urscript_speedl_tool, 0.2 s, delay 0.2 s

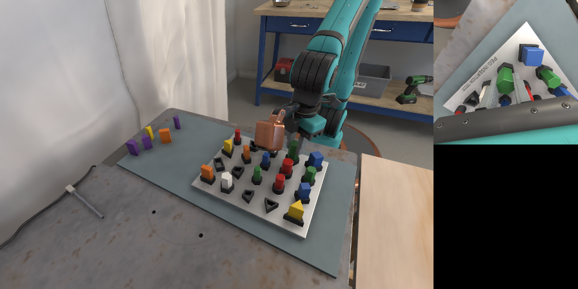R 202 434 473, -1 100 0, 48 0 -88, 27. Camera 1244, -4 65 75, 100 6 0

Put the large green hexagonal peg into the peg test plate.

speedl(in_tool([0.004, 0.002, 0.029, 0.00, 0.00, 0.00]), a=5)
rq_move(255)
